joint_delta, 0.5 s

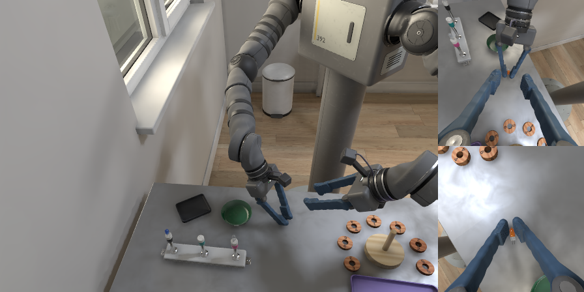R joints 65 -12 -79 48 -116 80 -80, 513 249 817, -17 47 -87, 94 34 0, 8. L joints 14 60 -3 107 -108 95 -79, 487 322 969, 25 -68 -69, -94 -34 0, 38. Camera 897 621 1583, -35 -65 -67, -83 54 -9

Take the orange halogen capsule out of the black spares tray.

R499499500497500499498515
